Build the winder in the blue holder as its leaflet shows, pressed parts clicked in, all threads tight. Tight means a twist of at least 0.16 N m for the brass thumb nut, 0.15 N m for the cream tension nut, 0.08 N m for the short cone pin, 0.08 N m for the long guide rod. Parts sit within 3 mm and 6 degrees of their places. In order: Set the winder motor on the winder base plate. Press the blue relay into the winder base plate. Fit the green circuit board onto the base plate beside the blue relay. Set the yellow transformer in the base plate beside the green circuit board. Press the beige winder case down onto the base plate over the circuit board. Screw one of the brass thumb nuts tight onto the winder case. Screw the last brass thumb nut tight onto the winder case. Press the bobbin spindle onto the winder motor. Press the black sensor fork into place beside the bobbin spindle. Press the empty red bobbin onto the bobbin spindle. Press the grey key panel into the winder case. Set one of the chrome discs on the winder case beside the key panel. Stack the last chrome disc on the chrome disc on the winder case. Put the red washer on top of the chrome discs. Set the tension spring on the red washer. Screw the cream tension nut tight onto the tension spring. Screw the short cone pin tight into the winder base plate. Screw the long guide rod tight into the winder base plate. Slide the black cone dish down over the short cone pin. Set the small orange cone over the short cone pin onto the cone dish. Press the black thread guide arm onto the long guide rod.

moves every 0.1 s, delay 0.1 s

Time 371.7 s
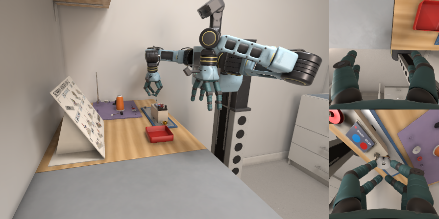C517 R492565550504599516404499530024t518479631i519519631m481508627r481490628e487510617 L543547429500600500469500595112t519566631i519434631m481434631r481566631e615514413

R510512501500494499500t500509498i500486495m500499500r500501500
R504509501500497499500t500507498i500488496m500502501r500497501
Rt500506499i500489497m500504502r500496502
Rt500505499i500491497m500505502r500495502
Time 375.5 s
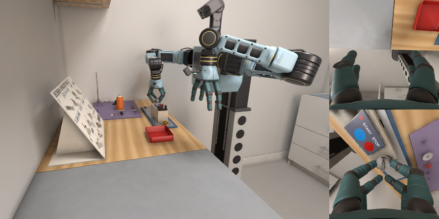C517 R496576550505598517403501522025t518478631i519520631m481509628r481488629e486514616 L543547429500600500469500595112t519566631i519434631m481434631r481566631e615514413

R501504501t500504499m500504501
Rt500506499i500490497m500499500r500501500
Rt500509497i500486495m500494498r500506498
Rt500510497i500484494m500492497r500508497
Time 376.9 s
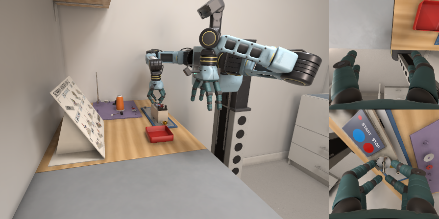C517 R496577550504598517402500522033t518474631i519523631m481512628r481486628e486515616 L543547429500600500469500595112t519566631i519434631m481434631r481566631e615514413

Ri500508500m500510502
Rm500506501r500495501
Ri500499500r500497500
Ri500497500
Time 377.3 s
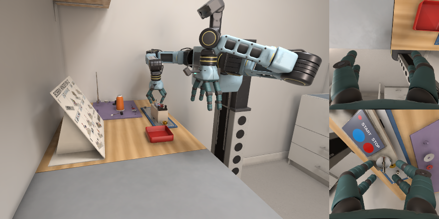C517 R496577550504598517402501522046t518470631i519533631m481527631r481473631e486515616 L543547429500600500469500595112t519566631i519434631m481434631r481566631e615514413

Ri500496500
Rm500501500r500499500
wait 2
R500487501500501501500m500501500r500499500
R498473502500504501500
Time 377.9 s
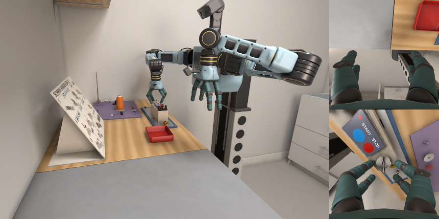C517 R496577550504598517402501522043t518471631i519530631m481529631r481471631e486515616 L543547429500600500469500595112t519566631i519434631m481434631r481566631e615514413

R488458505500512501500
R474456510500520500500
R455476516500528500500
R441503521500534500500
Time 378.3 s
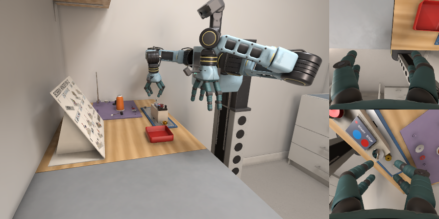C517 R491565552506599516407500535043t518471631i519529631m481529631r481471631e487511619 L544547429500600500469500595112t519566631i519434631m481434631r481566631e615514413

R436528524500536500500
R439541523500534500500e506511510
R450545520500529501500e502511505
R461543516500524502500e501512501
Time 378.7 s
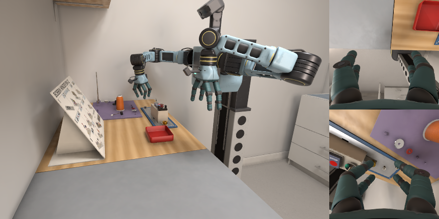C517 R471573559513598512427501568043t518471631i519529631m481529631r481471631e490513624 L543547429500600500469500595112t519566631i519434631m481434631r481566631e615514413

R475537511500517502500
R485531507500512502500
R493521504
R497512502500504501500
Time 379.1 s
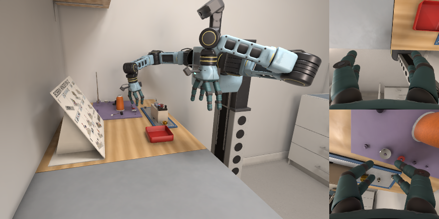C517 R463584562515598510442500581043t518471631i519529631m481529631r481471631e490517624 L543546429500600500469500595112t519566631i519434631m481434631r481566631e615514413

hold
hold
hold
hold
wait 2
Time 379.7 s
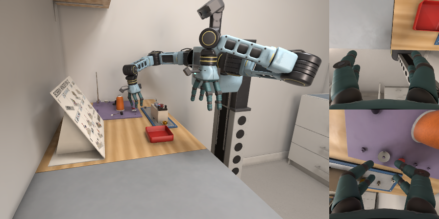C517 R462586563514599510444500583043t518471631i519529631m481529631r481471631e490518624 L543547429500600500469500595112t519566631i519434631m481434631r481566631e615514413

hold
R501506501
R502511501
R502516501
R502517501
R501515501
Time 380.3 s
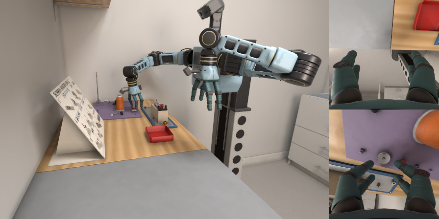C517 R463589563514598510444500583043t518471631i519529631m481529631r481471631e490519623 L543547429500600500469500595112t519566631i519434631m481434631r481566631e615514413

R501512501
R501508501
R501505501
hold
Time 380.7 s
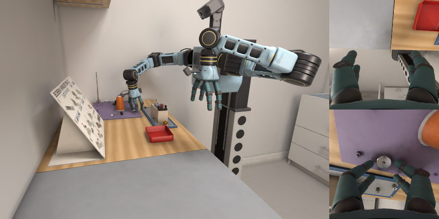C517 R463594563514598510444500583043t518471631i519529631m481529631r481471631e490520623 L543547429500600500469500595112t519566631i519434631m481434631r481566631e615514413

hold
hold
Rt500510500i500490500m500490500r500510500
Rt500504499i500495499m500495499r500505499
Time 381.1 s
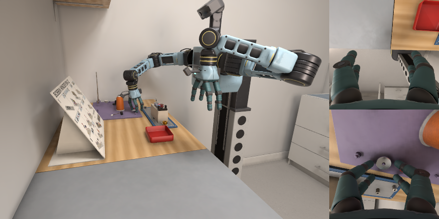C517 R463595563514599510444500583042t518471631i519529631m481529631r481471631e490521623 L543547429500600500469500595112t519566631i519434631m481434631r481566631e615514413

Rt500504500i500496500m500496500r500503500
Rt500504500i500495500m500495500r500504500
Ri500496500m500496500
Rt500504500i500496500m500496500
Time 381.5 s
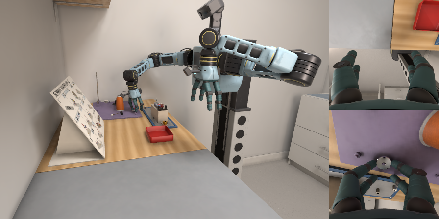C517 R463594563514599510444500583028t518478631i519522631m481522631r481477631e490521623 L543547429500600500469500595112t519566631i519434631m481434631r481566631e615514413

Rt500502499i500497499m500498499
Rt500505498i500491497m500493498r500507498
Rt500509497i500485495m500488496r500512496
Ri500485495m500489496
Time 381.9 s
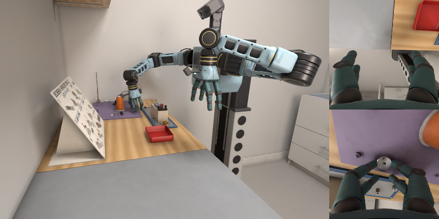C517 R463594563514599510444500583025t518479631i519521631m481517630r481482630e490521623 L543547429500600500469500595112t519566631i519434631m481434631r481566631e615514413

Rt500510497i500484495m500491497r500509497
hold
Rr500502499
Ri500485495m500500501
Rt500509498i500487496m500501501r500499501
